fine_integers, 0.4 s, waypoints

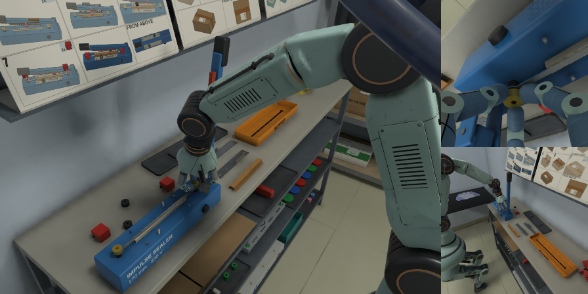R 473 1 930, 23 -19 -96, 92 36 15, 15, tips 0 -15 146, 12 7 145, -14 9 146. Base. Camera 50 498 1489, 47 -68 -57, -82 -58 1
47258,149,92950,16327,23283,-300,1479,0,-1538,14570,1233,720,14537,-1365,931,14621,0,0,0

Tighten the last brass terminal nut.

47399,258,92929,24148,15456,-1915,0,0,-194,13871,-414,-283,13485,393,-372,13468,-4,2,1
